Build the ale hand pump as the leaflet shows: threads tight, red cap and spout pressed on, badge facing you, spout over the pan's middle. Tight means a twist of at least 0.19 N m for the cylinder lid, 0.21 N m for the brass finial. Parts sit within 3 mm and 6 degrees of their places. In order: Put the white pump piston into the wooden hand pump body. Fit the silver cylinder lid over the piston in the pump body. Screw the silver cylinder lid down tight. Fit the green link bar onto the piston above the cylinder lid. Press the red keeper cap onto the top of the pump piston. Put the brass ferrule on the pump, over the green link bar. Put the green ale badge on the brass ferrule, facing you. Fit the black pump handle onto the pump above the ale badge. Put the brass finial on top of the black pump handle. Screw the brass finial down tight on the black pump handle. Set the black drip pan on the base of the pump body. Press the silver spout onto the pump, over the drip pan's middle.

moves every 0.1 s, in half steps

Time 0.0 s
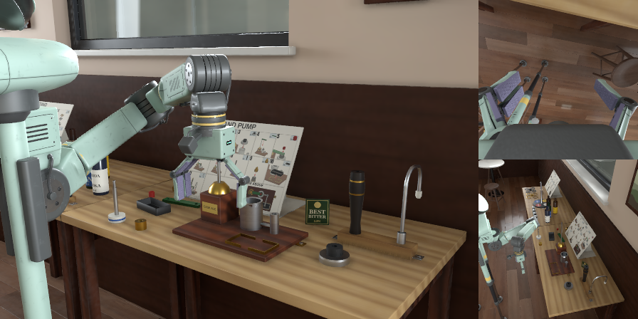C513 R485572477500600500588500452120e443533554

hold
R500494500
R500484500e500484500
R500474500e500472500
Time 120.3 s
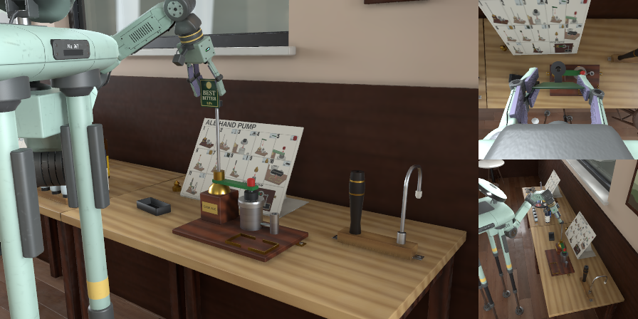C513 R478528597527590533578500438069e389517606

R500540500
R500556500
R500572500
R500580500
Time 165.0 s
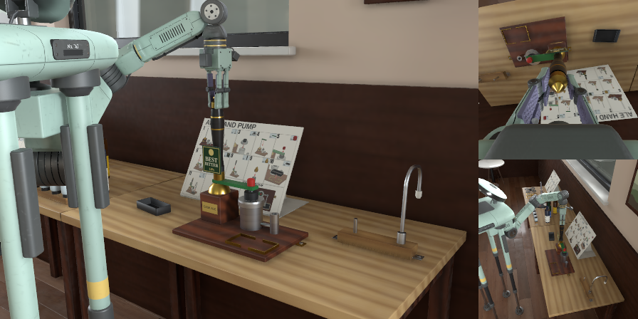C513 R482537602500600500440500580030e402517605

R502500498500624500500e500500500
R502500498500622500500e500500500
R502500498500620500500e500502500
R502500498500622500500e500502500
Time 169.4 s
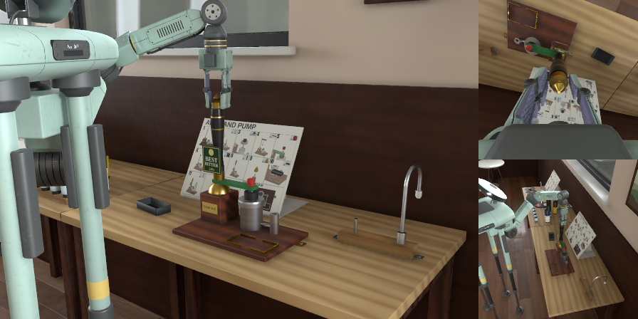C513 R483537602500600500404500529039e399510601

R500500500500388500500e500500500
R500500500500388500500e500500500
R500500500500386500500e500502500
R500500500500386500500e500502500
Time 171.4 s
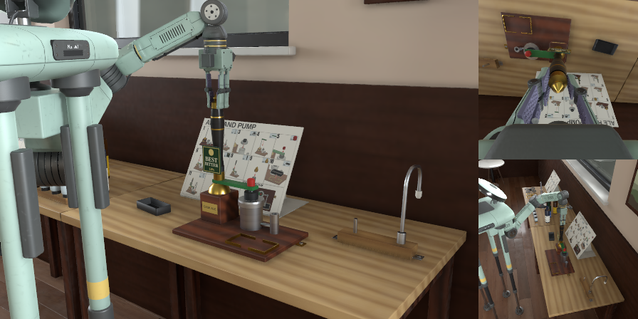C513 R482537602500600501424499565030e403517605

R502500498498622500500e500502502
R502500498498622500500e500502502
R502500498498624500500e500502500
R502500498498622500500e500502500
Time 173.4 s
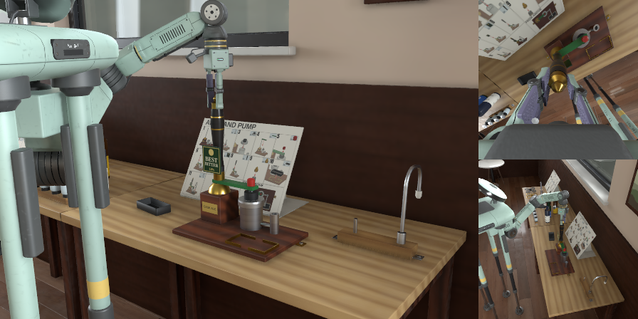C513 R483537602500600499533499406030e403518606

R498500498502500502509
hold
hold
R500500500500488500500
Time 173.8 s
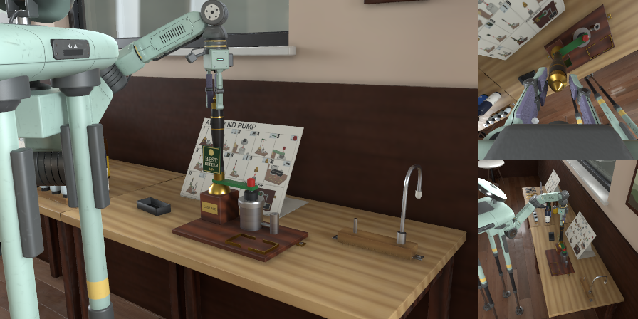C513 R483537602500600500534500406039e403518606

R500500500500444500500
R500500500500402500500
R500500500500380500500
R500500500500380500500e489480487
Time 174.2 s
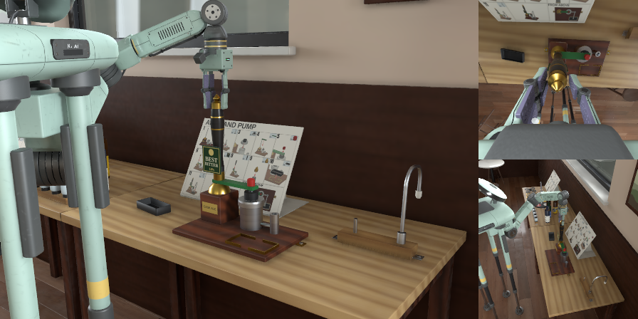C513 R483537602500600500587500451039e400513603

R500500500500380500500
R500500502500380498500e493488491
R500498500500376498500e496496498
R500500500500376500500e500502502
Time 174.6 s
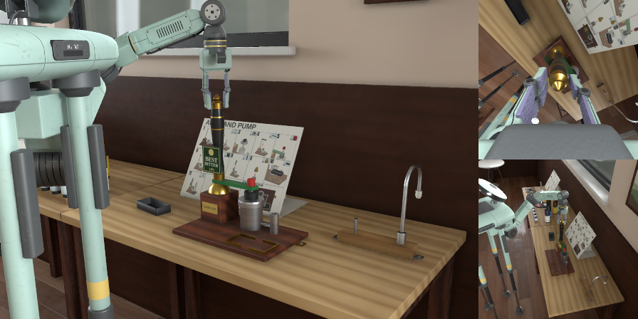C513 R483537602500600500593500537039e399510601

R500502500500378500500e500500500
R500502500500380500500e500500500
R500500500500376500500e500500500
R500498500500378500500e500500500
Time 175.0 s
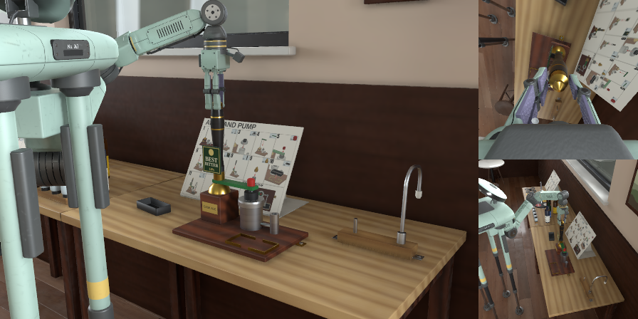C513 R483537602500600500529500596039e399510601

R500500500500378500500e500500500
R500500500500378500500e500500500
R500500500500378500500e500500500
R500500500500378500500e500502500
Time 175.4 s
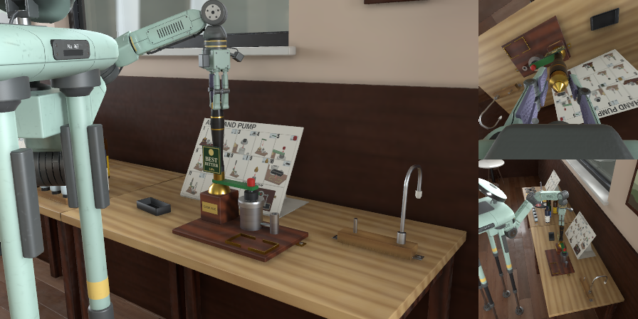C513 R483537602500600500444500583039e399510601

R500500500500376500500e500502500
R500500500500376500500e500500500
R500500500500376500500e500500500
R500500500500378500500e500500500
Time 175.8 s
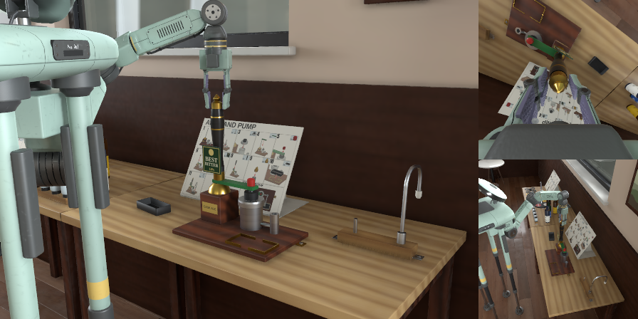C513 R483537602500600500400500507039e399510601

R500500500500378500500e500500500
R500500500500378500500e500500500
R500500500500380500500e500502502
R500500500500390500482e500502502
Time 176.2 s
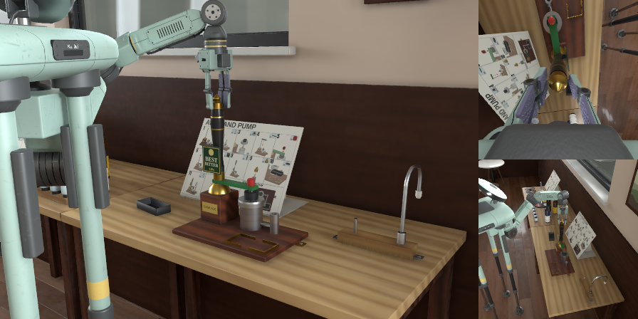C513 R483537602500600500431500427039e399510601

R500500500500434500500
R500500500500476500500
hold
R500500500500500500500
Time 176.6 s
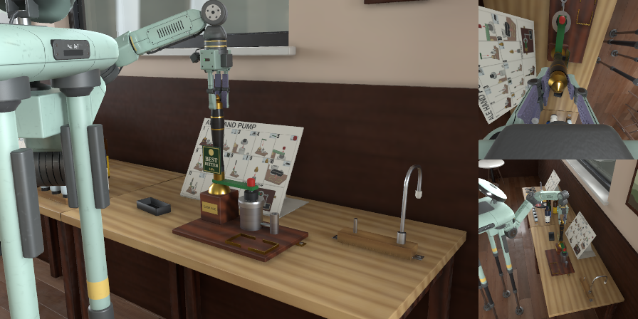C513 R483537602500600500447500415031e399510601

hold
R500500500500510500500
R500500500500552500500
R500500500500596500500e516536521
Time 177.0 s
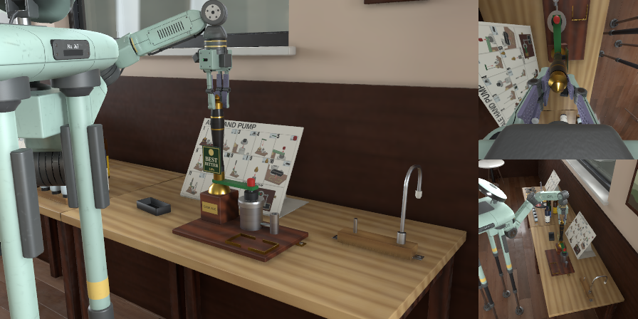C513 R483537602500600500428500431030e399511602

R500500500500616500500
R500500500500618500500
R500500500500616500500e507516509
R500500500500618500500e500502502
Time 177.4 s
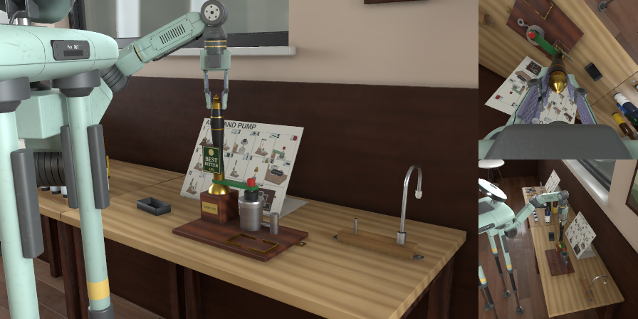C513 R482537602500600500401500511030e403518605

R500500500500618500500e498498500
R502500500500618500500e500500500
R502500498500616500500e500500500
R502500498500618500500e500502500
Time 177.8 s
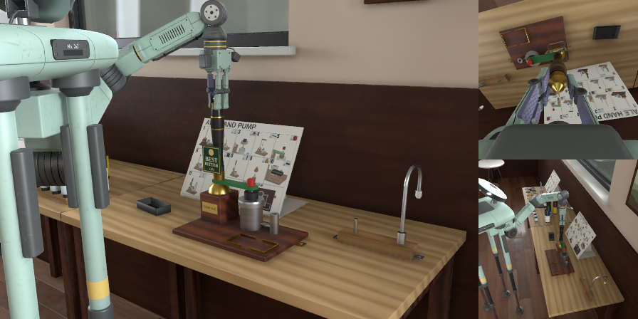C513 R482537602500600501443499582030e402518606

R502500498500618500500e500502500
R502500498500620500500e500502500
R502500498500620500500e500500500
R502500496500622500500e500500500
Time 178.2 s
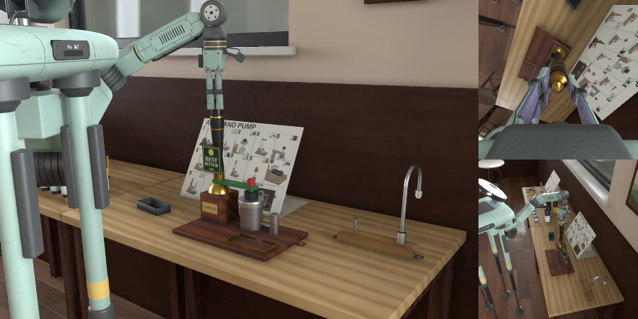C513 R482537603500600501527499596030e402518606

R502500496500620500500e502500500
R500500496498618500500e502500500
R500500496498620500500e502500500
R500500496500620500500e502500500
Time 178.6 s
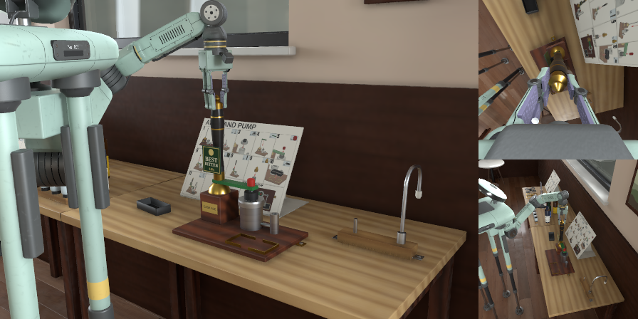C513 R483537603501600500591499542030e402518606

R500500496500620500500e502500500
R500500496500614502500e502500500
R500500496500596502500e502500500
R498500496498576502500e502500500
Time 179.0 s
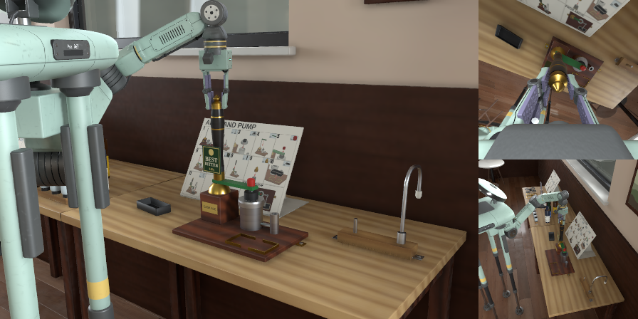C513 R483537602501600500595500469030e402518606

R498500496498568502500e500500500
R498500498500564502500e500500500
R498502498500566500500e500500500
R500502498500558500500
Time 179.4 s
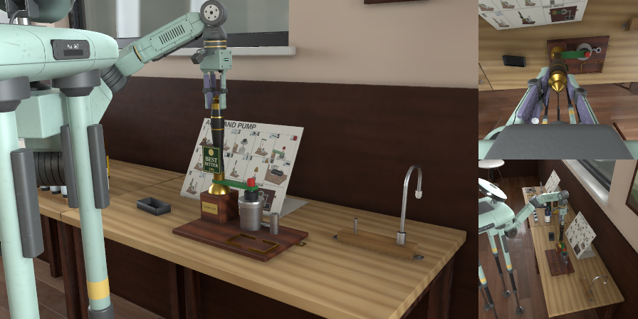C513 R483537602501600500570499429030e402518606

R500502498500534502500e502500500
R500502498500512502500
hold
hold
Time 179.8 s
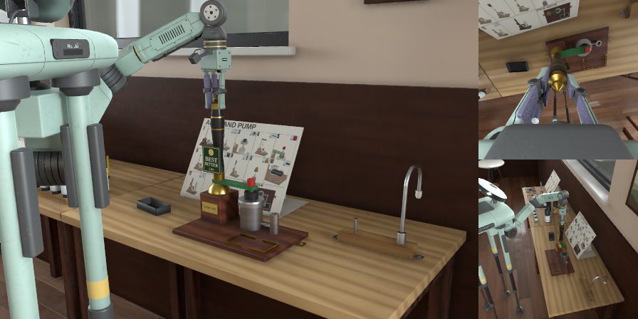C513 R483537602501600499564499423030e402518606

R500502498502514502500
R500502498502524502500e502500498
R500500500500520502500
hold
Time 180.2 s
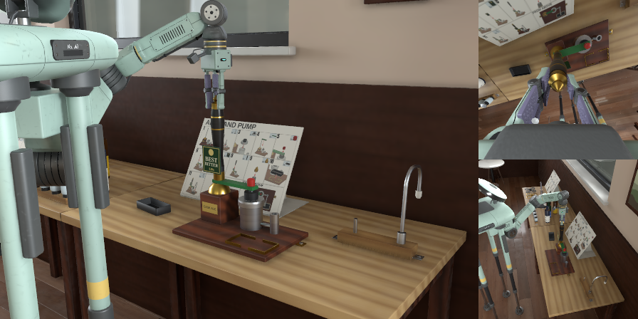C513 R482537602500600499554499416030e403518606

hold
R500500498502502500518
hold
hold
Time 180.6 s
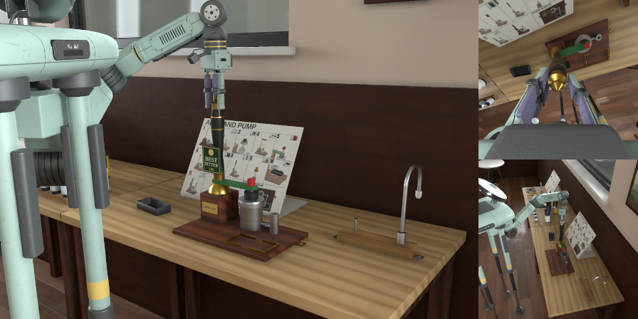C513 R483537602500600499554500416038e403518606

hold
hold
hold
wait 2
R496500498
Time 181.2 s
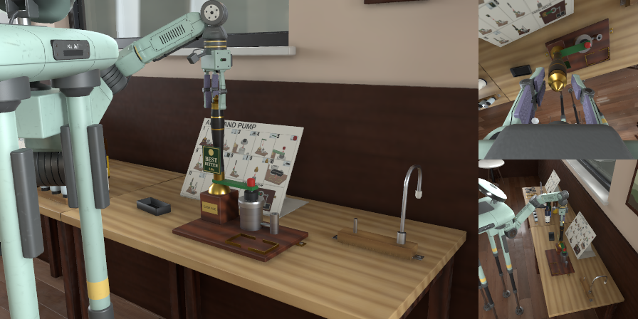C513 R482537602500600500553500416048e403518606

R489500493
R477498486
R466498479
R454498472
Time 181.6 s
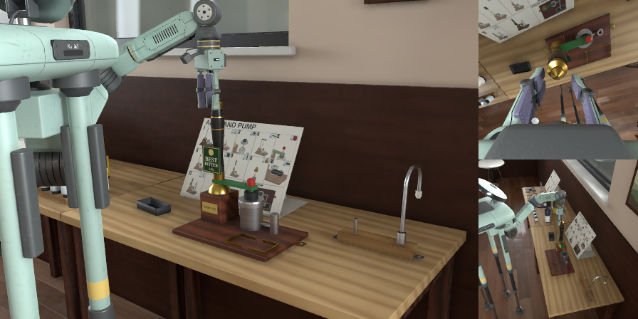C513 R477537598500600500554500416048e398518606

R444500469500498500500
R442508477500490500500
R443522489498482502534
R443540507498470502500
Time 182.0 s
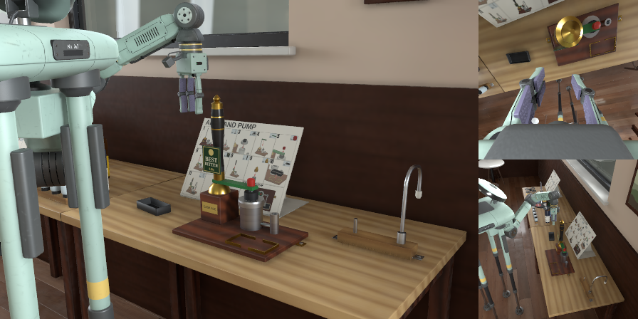C513 R465540594500600500561500421051e387520607

R446554523498460500500e426518500
R448570540500450500500
R451580550500444502500
R453584554500442502500
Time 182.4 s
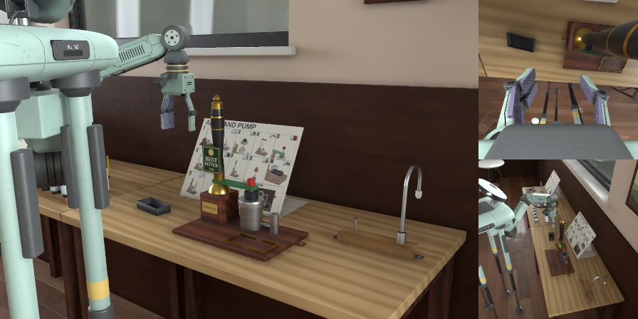C513 R454556603500600500586500449082e371525607

R451586558500440500500
R451584556500440500500
R451586556500440500500
R451588556502438500500
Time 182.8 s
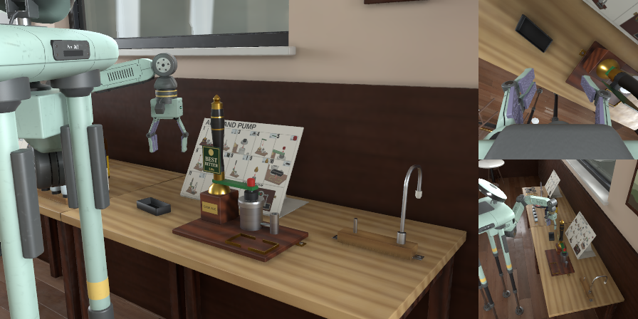C513 R443574615500600500600500492082e357532605

R451584556502440500500
R451584556500440500500
R453584556500442500500e461522487
R453582554502442500500
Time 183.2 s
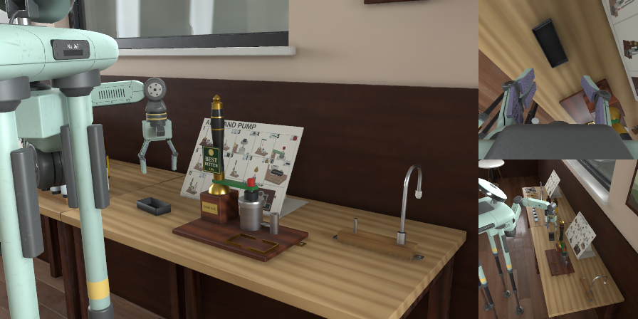C513 R433592627500600500594501535082e348538602

R453578552502444502500
R460570545500452500500
R471554534500462500500
R480536524502472500500
